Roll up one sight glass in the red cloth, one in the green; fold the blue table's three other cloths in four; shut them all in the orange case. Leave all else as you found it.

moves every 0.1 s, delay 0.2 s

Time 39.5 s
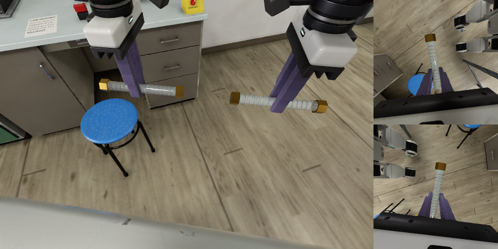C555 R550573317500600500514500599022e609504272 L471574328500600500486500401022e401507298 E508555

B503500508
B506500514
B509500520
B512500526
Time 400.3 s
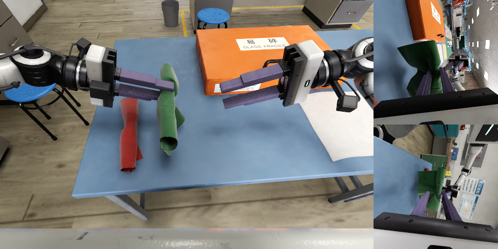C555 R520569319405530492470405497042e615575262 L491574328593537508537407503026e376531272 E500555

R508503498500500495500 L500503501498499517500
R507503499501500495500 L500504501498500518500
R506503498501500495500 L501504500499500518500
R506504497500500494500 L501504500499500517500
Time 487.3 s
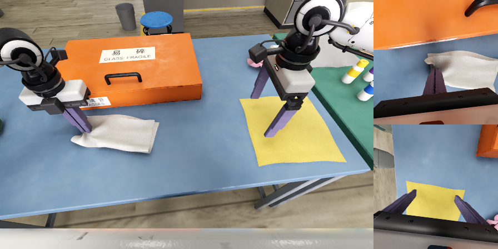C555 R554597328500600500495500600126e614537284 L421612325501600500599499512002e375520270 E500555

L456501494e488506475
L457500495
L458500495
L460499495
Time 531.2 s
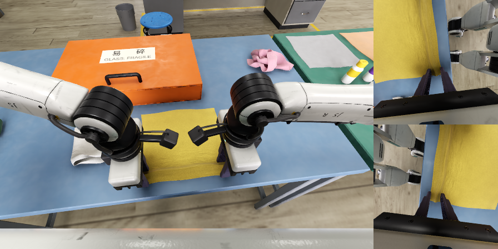C555 R525613295500600501488499599031e600550292 L472613289500600500512500401030e400524295 E500555

R501503500500500500490 L500503500500500500504
R501504500500500500500 L499504500
R501504500500500500504
R500504500499500500497 L499503500499499500493
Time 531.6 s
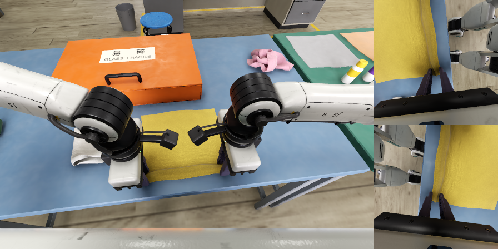C555 R525613295500600500488500599021e600550292 L472613289500600500512500401023e401524295 E500555

hold
L500504500500500500500
L499504500500500500504
R501505499 L499504500500500500500
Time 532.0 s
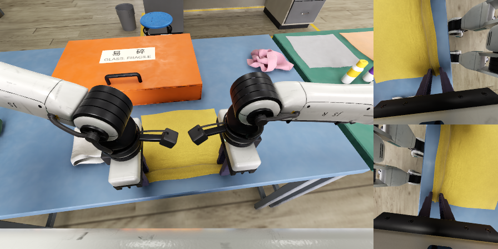C555 R525613296500600500488500599018e600550292 L472613289500600500513500401023e400524295 E500555

hold
R501504499500500499491 L499504500500500500494
R501504499500500499491
R500505500499500500503 L499504500500500500493
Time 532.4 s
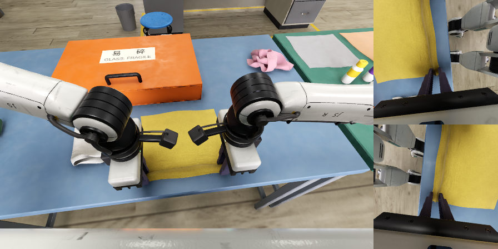C555 R525613296500600500488500599010e600550292 L472613289501600501512500401017e400524295 E500555

hold
R500504500500500500497 L499505500499500501496
hold
hold
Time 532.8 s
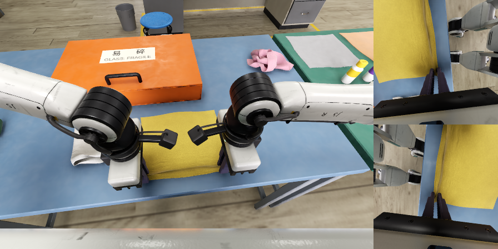C555 R525613296500600500488500599009e600550293 L472613289501600501512501401006e400524295 E500555

L499504500500500500503
hold
hold
R501505499 L500504500500500500495
hold
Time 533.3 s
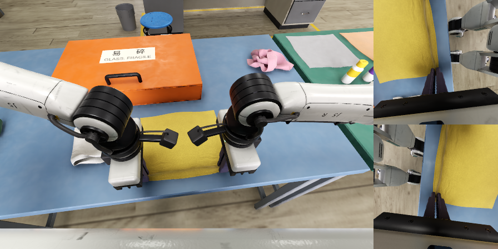C555 R525613296500600501488499599005e600550293 L472613289500600501512501401005e400524295 E500555

hold
L499504499
R501504499 L499505499
hold
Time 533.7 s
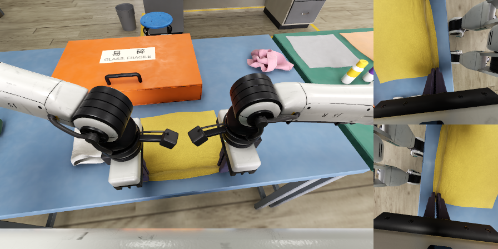C555 R525613296500600501488499599005e600550293 L472613289500600501512501401003e400524295 E500555

hold
R501505499 L499504499
hold
hold
hold
L499505499
hold
hold
R501504499
L499504499
R501505499
hold
L499505499
hold
hold
hold
hold
L499504499
hold
R501504499
L499505499
hold
R501505499
L499504499
hold
L499505499
hold
hold
hold
hold
L499504499
hold
hold
R501504499 L499505499
hold
hold
R501505499
L499504499
hold
L499505499
hold
hold
hold
hold
L499504499
hold
hold
hold
L499505499
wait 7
R500500501500500500500
hold
R500501500500500500495
hold
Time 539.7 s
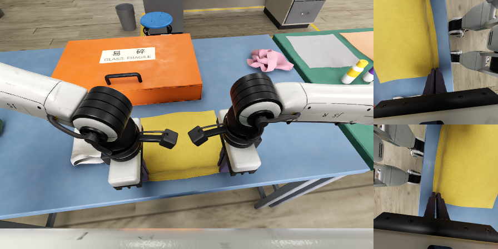C555 R525613296500600501488499599004e600550292 L472613289500600501512501401003e400524295 E500555

hold
hold
R500501501500500500510
hold
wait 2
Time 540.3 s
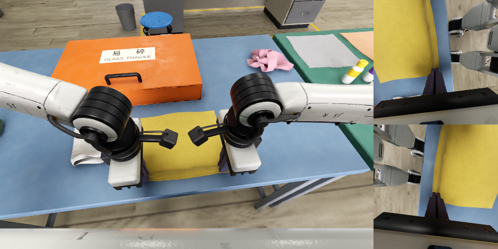C555 R525613296500600501488499599002e600550292 L472613289500600501512501401003e400524295 E500555

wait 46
R500501500500500500494
R500501500500500500494
R500501500500500500494
hold
hold
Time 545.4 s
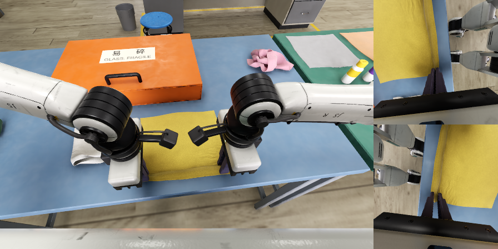C555 R525613296500600501488499599012e600550292 L472613289500600501512501401003e400524295 E500555

R500501500500500500495
hold
hold
hold
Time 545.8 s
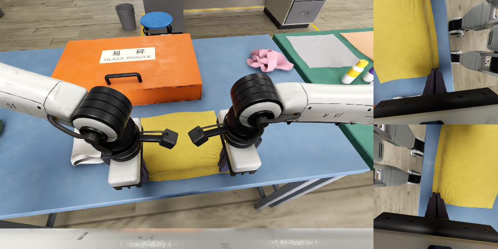C555 R525613295500600501488499599002e600550292 L472613289500600501512501401003e400524295 E500555

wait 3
R500502500499500500500 L499504499
R500503500 L499503499
R500502500499500499500 L499502499
R500500500 L499500500499500500500
R500498501499500500500 L499498500
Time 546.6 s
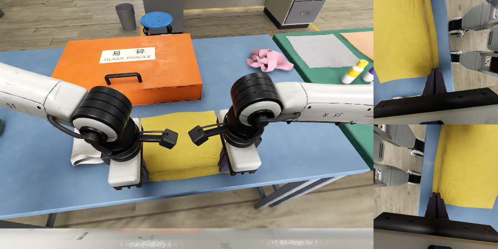C555 R525613295500600500488500599002e600550292 L472613289500600501512501401003e400524295 E500555

R500496501 L500496501499499501500
R500493502 L500494502
R500492504 L499492503
R499491507 L499490506
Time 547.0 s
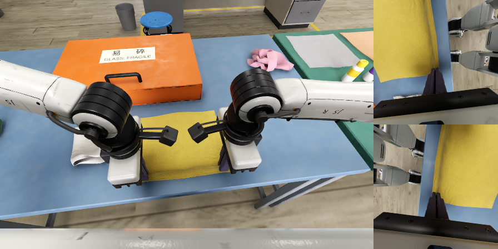C555 R525611296500600499488501599002e600549293 L472611289500600499513499401003e400523294 E500555

R499489508 L499489508
R499488511499500499500 L498489510499500500500
R498488513 L498488513
R498488516498500500500 L498488516498500500500
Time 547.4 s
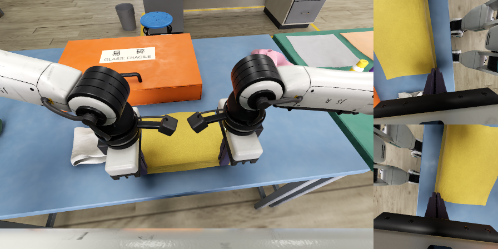C555 R525607299500600499488501599002e599548293 L472607292500600499513499401003e399522293 E500555

R498489519497499500500 L498489518497500500500
R497491521496500499500 L497491520496500499500
R497493522495500499500 L497493522495500499500
R497496523494500499500 L497496522494500499500
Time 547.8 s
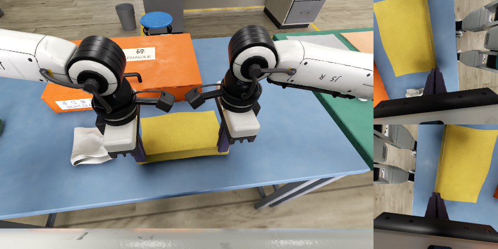C555 R523602306501600495487505599002e597545295 L471602299500600495513495401003e398520292 E500555

R498499523493500499500 L497499522493500499500
R497502521492500499500 L497503521492500499500
R497505520492500499500e484495507 L497505520492500499500
R498508519493500499500e484492507 L498507518493500499500
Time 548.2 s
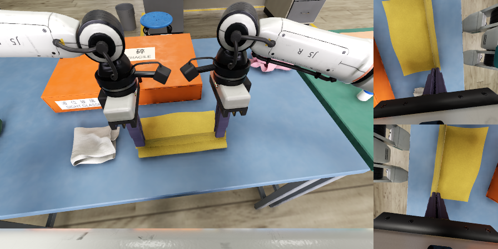C555 R522601317502598483488517598002e589543299 L469601310502599483513483402003e399522293 E500555

R498508518494500499500e484494506 L498508517493500500500
R498509516494500499500 L498509515494500500500
R498509514495500499500 L498510513495500499500
R498510512497500500500 L498510511497500499500
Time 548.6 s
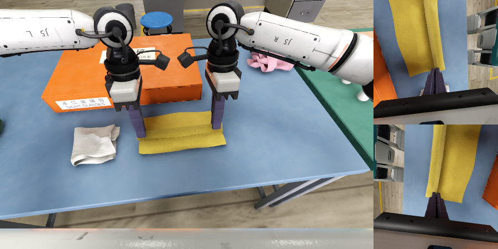C555 R521604324504596473488527596002e583541302 L468604317503596473512473404003e402525296 E500555

R499510510498500500500 L499509510497500500500
R500510509498500499500 L499509509
R500509508498500499500 L499510508498500500500
R499508507498500500500 L499509507
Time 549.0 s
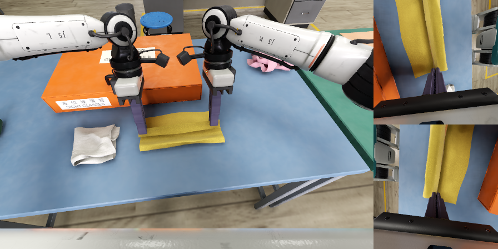C555 R521608329504595468488532594002e577543303 L468608321504595468512468406003e406529298 E500555

R499507506 L499507505499500500500
R500505504499500500500 L499505504499500500500
R500503502 L499503503
R500502501
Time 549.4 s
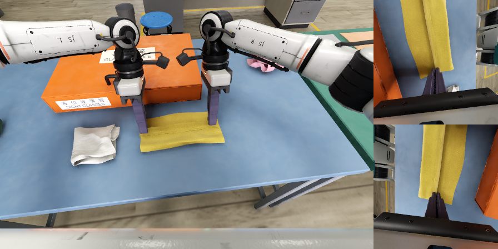C555 R520612332504594465488535593002e572544304 L467612324504594466512466407003e409532299 E500555

L500500500
hold
hold
R500500501500500500510 L500500500500500500510
